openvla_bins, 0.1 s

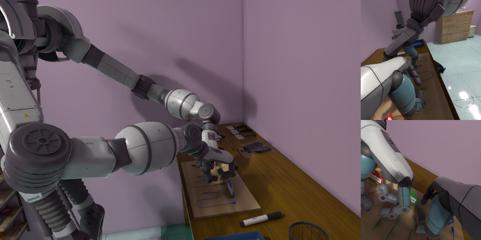R 157 230 961, 14 91 40, 97 -20 12, 12, tips 24 36 133, 26 81 135, 9 54 93. L 85 208 1049, -27 95 13, -28 -21 94, 4, tips 24 -41 133, 27 -76 135, 9 -54 93. Base. Camera 535, -8 -96 -28

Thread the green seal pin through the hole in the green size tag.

128 128 128 128 128 128 26 128 128 128 128 128 128 128 128 128 127 128 128 128 128 128 8 128 128 128 128 128 128 128 128 128 128 128 128
